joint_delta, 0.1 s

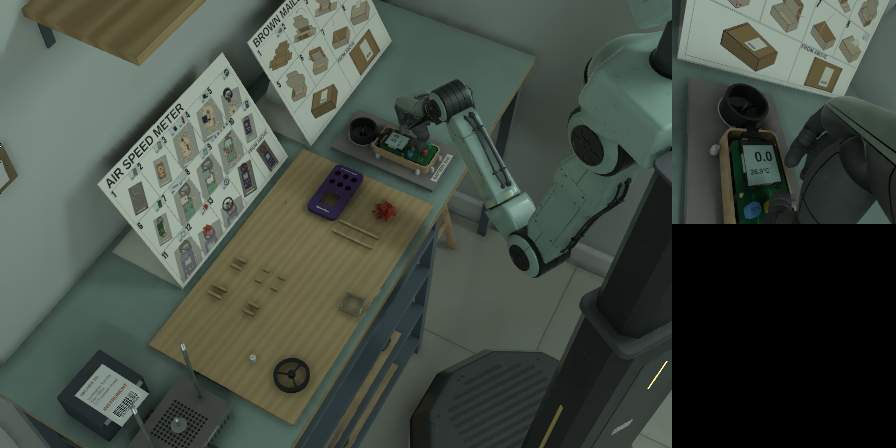R joints -4 4 116 -6 -84 9, 585 30 831, -1 -1 -100, 99 -11 0, 16, tips 22 32 129, 23 81 131, 8 52 89, -13 49 80. Torso joints 612. Base. Camera -491 780 2288, 52 -27 -81, -47 -88 -1

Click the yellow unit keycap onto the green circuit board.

R501496496501510500501t500500501i500499500m500500500r500500500 B500500500
